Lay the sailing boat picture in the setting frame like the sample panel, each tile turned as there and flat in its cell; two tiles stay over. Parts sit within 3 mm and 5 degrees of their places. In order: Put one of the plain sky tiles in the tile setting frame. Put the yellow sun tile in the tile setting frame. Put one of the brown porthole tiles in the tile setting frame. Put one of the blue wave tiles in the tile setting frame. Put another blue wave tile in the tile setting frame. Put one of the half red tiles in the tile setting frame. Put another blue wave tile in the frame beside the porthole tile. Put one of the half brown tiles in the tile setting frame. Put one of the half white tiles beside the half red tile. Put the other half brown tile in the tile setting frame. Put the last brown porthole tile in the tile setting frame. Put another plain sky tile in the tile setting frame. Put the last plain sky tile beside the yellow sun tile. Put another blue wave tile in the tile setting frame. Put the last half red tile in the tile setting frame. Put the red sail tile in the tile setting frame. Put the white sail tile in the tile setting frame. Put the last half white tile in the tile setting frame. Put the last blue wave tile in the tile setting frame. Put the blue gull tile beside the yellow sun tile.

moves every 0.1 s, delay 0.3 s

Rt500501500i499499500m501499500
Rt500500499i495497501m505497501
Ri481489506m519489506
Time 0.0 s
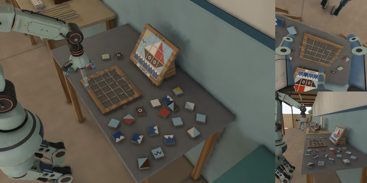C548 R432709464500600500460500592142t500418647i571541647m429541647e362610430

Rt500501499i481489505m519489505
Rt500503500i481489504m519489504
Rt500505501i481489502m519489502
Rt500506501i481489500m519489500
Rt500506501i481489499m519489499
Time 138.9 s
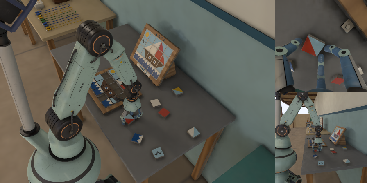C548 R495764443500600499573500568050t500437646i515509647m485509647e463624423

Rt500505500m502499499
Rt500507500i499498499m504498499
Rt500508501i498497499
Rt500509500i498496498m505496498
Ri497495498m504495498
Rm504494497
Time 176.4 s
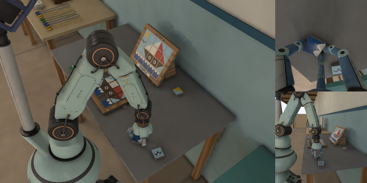C548 R508764406500600500593500463041t500445647i513507647m487507647e472623406

Rt500508500i496497500m504497500
Rt500508500i496496499m505496499
Rt500508500i496496498m504495498
Ri497495496m504495496
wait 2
R500491500
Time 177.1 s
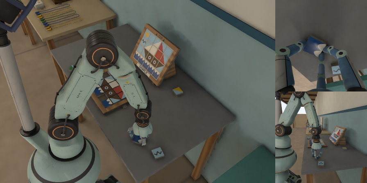C548 R508764406500600500593500463037t500448647i511508648m489508648e472623406

R500481501
R497477503500499500500
R494478508499496499500
R486481520499492499500
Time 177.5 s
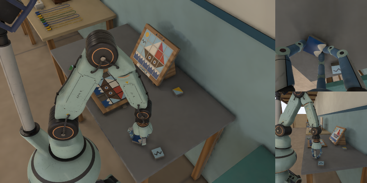C548 R509763406500600500593500463036t500447647i511507646m490507646e470622406

R476485533500488499500
R470490541500485498500
R466495545500483498500
R464499548500482499500
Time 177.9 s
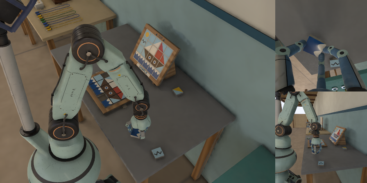C548 R505753410501600499595499469036t500447647i511507646m490507646e459617406

R464500549500481499500
R464500549501481498500
R464500548502482499500
R464501547502482499500
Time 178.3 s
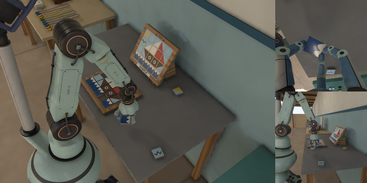C548 R491751429505600498600495493036t500447647i511507646m490507646e448614409

R463501548501482499500
R463501549501482499500
R464502548502482499500
R468504542502484499500
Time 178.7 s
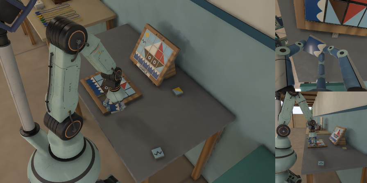C548 R475750450509600500597491521036t500447647i511507646m490507646e443614413

R472504535502486500500
R482504523501491500500
R491504512501495500500
R497503504501498501500
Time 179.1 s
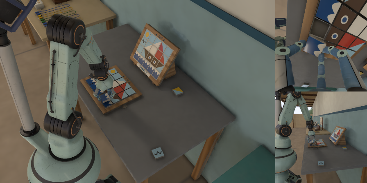C548 R460751471512599504588487546036t500447647i511507646m490507646e441616422

hold
R500500500
hold
hold
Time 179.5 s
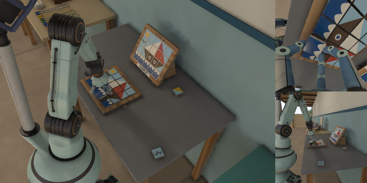C548 R455753477512599506583487553036t500447647i511507646m490507646e440618427

R502503500501501501500
R504507500501502501500
R503510501
R501511501
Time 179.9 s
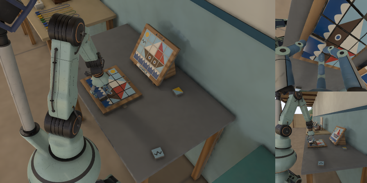C548 R455753477511599506584487553036t500447647i511507646m490507646e440618427

R500510500501500500500
R500507499
hold
hold
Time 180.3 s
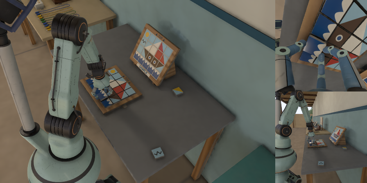C548 R456757478511599507585487552036t500447647i511507646m490507646e441620430

R500500500
hold
Rt500488500i504502500m496502500
Rt500481498i507504500m493504500
Rt500477496i508505499m491505499
Rt500491499i504502500m494503500
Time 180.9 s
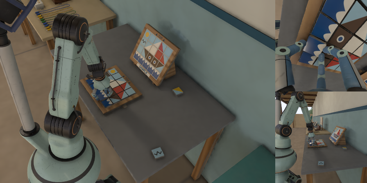C548 R456759478511599508585487552037t500447647i511507646m490507646e442621431

Rt500504501i499499501m500500501
Rt500510502m503498501
hold
Rm502498500
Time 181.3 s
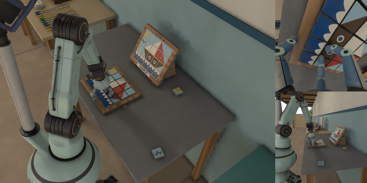C548 R456758478511599508585487552061t500427645i518511646m482511645e442621431

Ri499499500
Rt500501500
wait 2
R501488501
R503478501
R503481497
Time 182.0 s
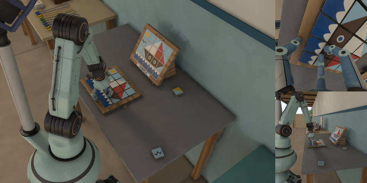C548 R456758478511599508585487552050t500436646i515509647m485509646e442621431

R505490491500501500500
R515496481499502501500
R527497470499502501500
R535498462499502501500
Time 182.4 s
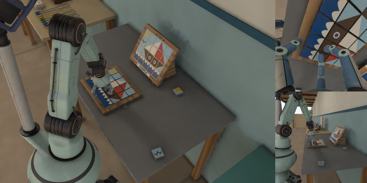C548 R457752477511599508585487552050t500436646i515509647m485509646e441618425

R538499457498503501500
R540499455498503501500
R541500454498503500500
R541500454498503500500
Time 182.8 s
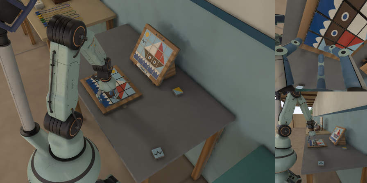C548 R467750465509599507586489549049t500436646i515509647m485509646e442615418

R541500454498503501500
R540500454498503501500
R540500454497503500500
R540501455497503500500
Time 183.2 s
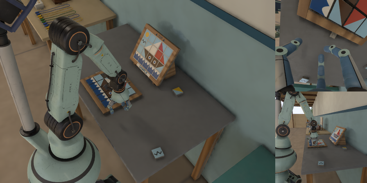C548 R484750445507600505589492546049t500436646i515509647m485509646e446614412

R540501454498503501500
R540501454498503501500
R540501455497503501500
R540503455497503501500
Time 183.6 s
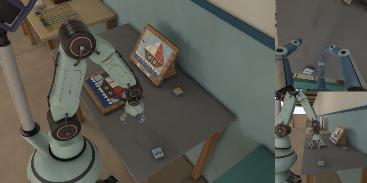C548 R502750425505600503591494542049t500436646i515508647m485509646e454616409

R540505455498503501500
R536509459498503501500
R529511466498502501500
R519512478
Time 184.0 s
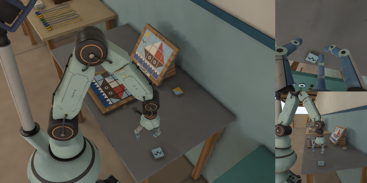C548 R520751405502600501592498538049t500436646i515508647m485509646e465619404

R510512489499501500500
R504507496
hold
hold
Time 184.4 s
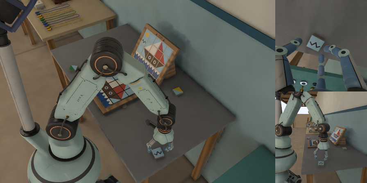C548 R532755391500600500593500536049t500436646i515508647m485509646e477625398

R501505501
R502510501
R502513501500499500500
R501514501
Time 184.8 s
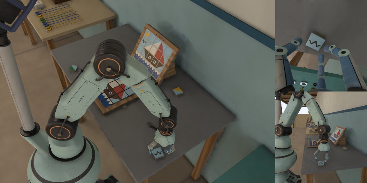C548 R533756390500600500594500535049t500436646i515508647m485509646e479626398

R499512501
R499508500
R500504500
hold
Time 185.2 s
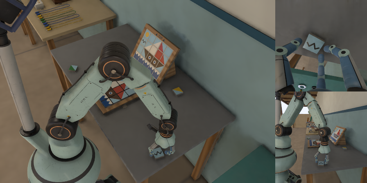C548 R534762390500600500593500536049t500436646i515508647m485509646e483629398

hold
hold
Rt500511500i497498500m503498500
hold
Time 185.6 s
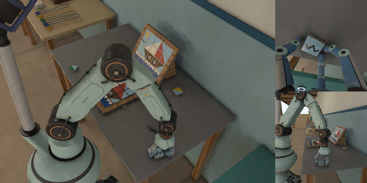C548 R534764390500600500593500536049t500436646i515508647m485509646e485630398

hold
Rt500504500
Rt500505500i498499500m502499500
Rt500507500i497498499m502498500
Rt500508500i496498499m503497500
Rt500508500i496497498m503496499
Rt500508500i496496498m503495498
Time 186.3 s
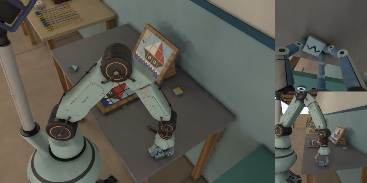C548 R534764390500600500593500536039t500447647i512508647m488508647e485630398

Ri497494497m503494497
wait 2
R500491500
R499482500
R497480503500499500500
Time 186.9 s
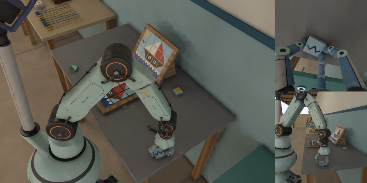C548 R534764390500600500593500536037t500448647i511507647m488507647e485630398

R495482509500497500500
R488486523500492500500
R479490536499487501500
R472494545499483502500
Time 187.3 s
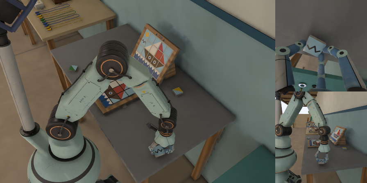C548 R533758391500600500593500536037t500447647i511507646m488507647e480627398

R469496551499481502500
R469499552500481501500
R468500552500480501500
R468500553499480502500
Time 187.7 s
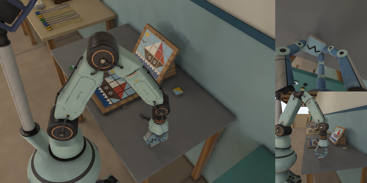C548 R525753405500600498585501553037t500447647i511507646m488507647e471623405

R468500553499480502500
R468500553500480502500
R468500553500481502500
R468500553500481501500
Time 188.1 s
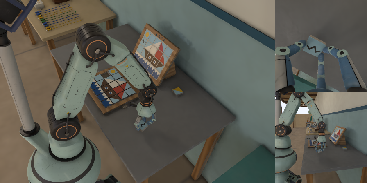C548 R510753428499600496565504575037t500447647i511507646m488507647e463620413

R468500553500480501500
R468500553499480501500
R468501554499480501500
R468501554499481501500
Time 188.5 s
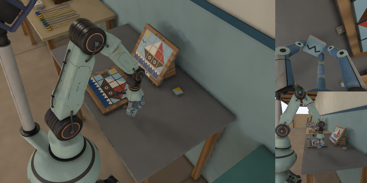C548 R496753452500600494540506591037t500447647i511507646m488507647e457621422

R468501553499481501500
R468500553500480501500
R468500554500480501500
R467501554499480501500
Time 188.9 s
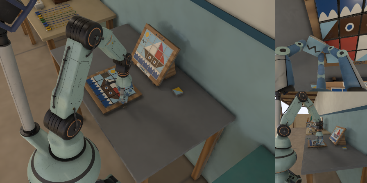C548 R482753475501600491511509599037t500447647i511507646m488507647e453624432

R468501552499481500500
R468501553499481500500
R468502552499481500500
R472504546500483500500
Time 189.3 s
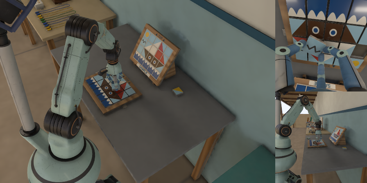C548 R468753498504599490481511598037t500447647i511507646m488507647e448630445

R476504538500485500500
R484504525500490500500
R493503513501495500500
R498502505
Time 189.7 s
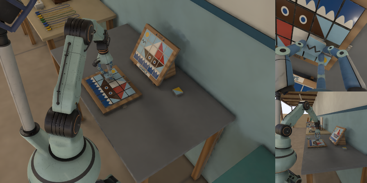C548 R454754520507599489454513588037t500447647i511507646m488507647e441640458

hold
R500500499
hold
R500500500
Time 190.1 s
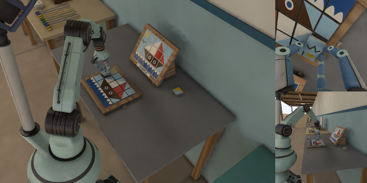C548 R449755528508599490446513583037t500447647i511507646m488507647e439645462

R499502501
R497505502
R497507501
R498508500501500500500
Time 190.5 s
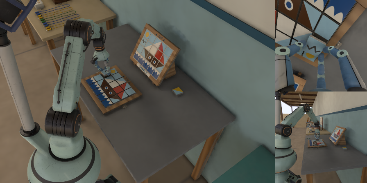C548 R449755528508599490446513583037t500447647i511507646m488507647e439645462

R499507500
R500505500
hold
hold
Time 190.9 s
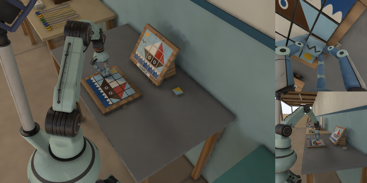C548 R448758528508599491446512583037t500447647i511507646m488507647e438646463

hold
Rt500484499i506503500m497502500
Rt500479497i508505499m496502500
Rt500475495m494504500
Rt500493499i503502500m498501500
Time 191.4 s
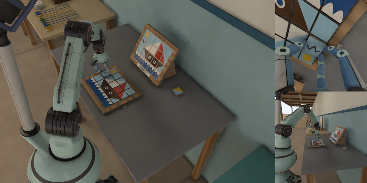C548 R448759528508599491446512583037t500447647i511507646m488507647e439647464

Rt500506502i499499501
Rt500512503i497498501
hold
hold
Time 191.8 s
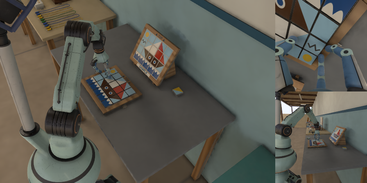C548 R448759528508599491446512583061t500424644i518511645m484509647e439647463

Rt500502500i499499500
hold
hold
R499488502t500514500i528516500m472516500
R499478502t500502500i539522500m462522500
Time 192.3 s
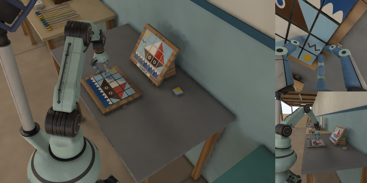C548 R448759528508599491446512583050t500436647i515509646m485509647e439647463

R500482497t500486500i544525499m456525499
R501490490t500474500i533519499m467519499
R502487479501500501500t500481500i522513499m477513499
R501480468501500502500m489507499
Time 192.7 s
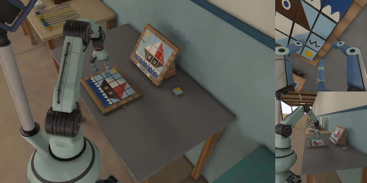C548 R448753528508599491446512583087t500442647i542524648m458524648e438645462

R501473459502500502500t500497499
R501470454502500502500
R500470453502500502500t500499500
R501470453501500503500
